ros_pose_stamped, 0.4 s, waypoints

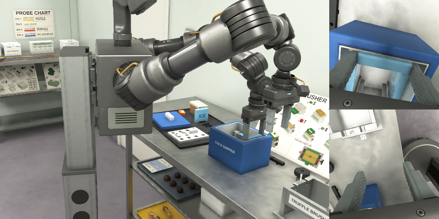R 482 -348 292, 0 0 -100, -93 -36 0, 56. L 550 -75 141, 0 0 -100, -93 -37 0, 77. Base. Camera -44 -1225 666, 19 93 -32, 98 -19 3
right_pose: {position: {x: 0.4820, y: -0.3479, z: 0.2921}, orientation: {x: 0.825, y: -0.566, z: 0.000, w: 0.000}}
right_gripper: {position: 0.0565}
left_pose: {position: {x: 0.5499, y: -0.0746, z: 0.1407}, orientation: {x: 0.827, y: -0.562, z: -0.001, w: 0.001}}
left_gripper: {position: 0.0766}
base: {forward: 0.0000, left: 0.0000, turn_left: 0.000}

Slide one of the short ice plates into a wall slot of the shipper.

right_pose: {position: {x: 0.4816, y: -0.3481, z: 0.2923}, orientation: {x: 0.824, y: -0.566, z: -0.003, w: -0.003}}
left_pose: {position: {x: 0.5498, y: -0.0743, z: 0.1089}, orientation: {x: 0.827, y: -0.562, z: 0.001, w: -0.001}}
left_gripper: {position: 0.0668}
